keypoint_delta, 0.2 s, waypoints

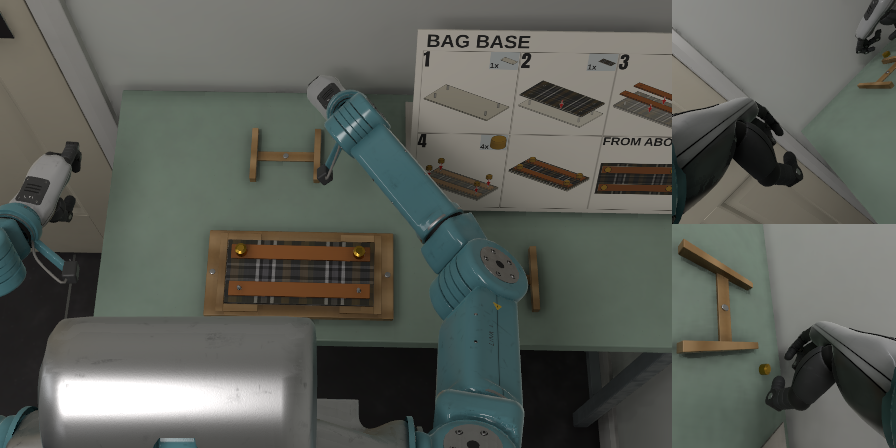R 4 1274 729, 30 92 26, -62 -2 79, 19, tips 16 23 107, 17 70 108, 6 43 74. L -382 1192 567, 8 91 41, -18 42 -89, 19, tips 17 -23 106, 17 -70 108, 6 -43 74. Base. Camera 1310, -1 92 39, 100 1 0

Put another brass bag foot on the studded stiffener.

R502503507500500500505501493t500501500i500500500m500500500 L500500500499501496501498504t500500500i500500499m500500500 B500500500
